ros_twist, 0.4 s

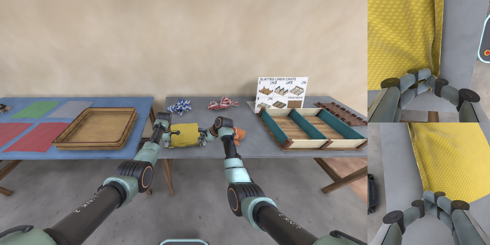R 640 -108 49, 24 39 -89, 97 -10 22, 0, tips 0 -3 145, 12 -1 146, -12 3 147. L 640 104 16, 2 0 -100, -100 0 -2, 0, tips 0 5 142, 12 -5 144, -12 -6 144. Base. Head 0 42. Camera 136 0 671, 74 0 -67, 0 -100 0

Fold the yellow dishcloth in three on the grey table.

right_twist: {linear: {x: 0.000, y: 0.000, z: 0.000}, angular: {x: 0.00, y: 0.00, z: 0.00}}
right_gripper: {position: 0.000}
right_thumb: {thumb_x: 0.000, thumb_y: 0.000, thumb_z: 0.000}
right_index: {index_x: 0.000, index_y: 0.000, index_z: 0.000}
right_middle: {middle_x: 0.000, middle_y: 0.000, middle_z: 0.000}
left_twist: {linear: {x: -0.002, y: 0.001, z: 0.054}, angular: {x: 0.00, y: 0.00, z: 0.00}}
left_gripper: {position: 0.000}
left_thumb: {thumb_x: 0.000, thumb_y: -0.003, thumb_z: -0.002}
left_index: {index_x: 0.000, index_y: 0.000, index_z: 0.000}
left_middle: {middle_x: 0.000, middle_y: 0.003, middle_z: -0.002}
cmd_vel: {linear: {x: 0.000, y: 0.000}, angular: {z: 0.000}}
head: {pan: 0.00, tilt: 0.00}
